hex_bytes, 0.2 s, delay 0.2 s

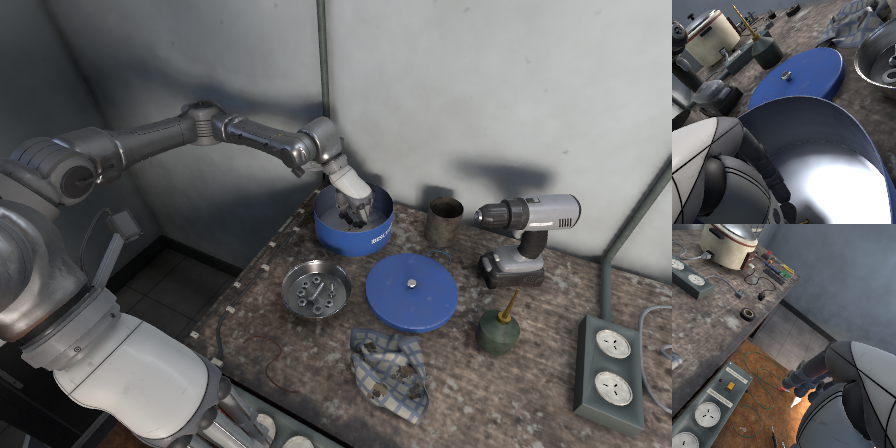R -138 388 132, 0 100 0, 89 0 -46, 104, tips 9 -10 133, 25 112 135, 7 113 135, -11 113 131. L 22 658 686, 0 100 0, -79 0 61, 0, tips 18 -43 122, 19 -60 124, 7 -47 74, -11 -43 67. Camera 688, -2 69 72, 100 3 0

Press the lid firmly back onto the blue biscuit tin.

80080080080080080000080080080080080080080080080080080080080180268C800800800D537F483E7FF7EE7BA7FF80180280F800800800
